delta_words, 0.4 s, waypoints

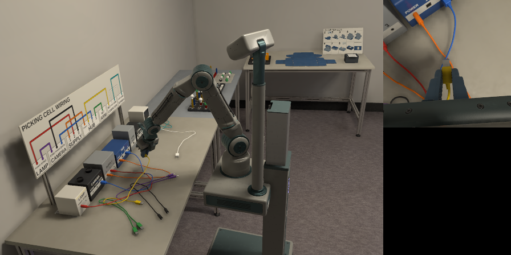R -319 877 1518, -33 89 32, 70 0 71, 15. Base. Camera 980, -3 44 90, 100 8 0

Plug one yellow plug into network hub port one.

R left 45 down 27 away 68 ccw 24 close 15 B500500500
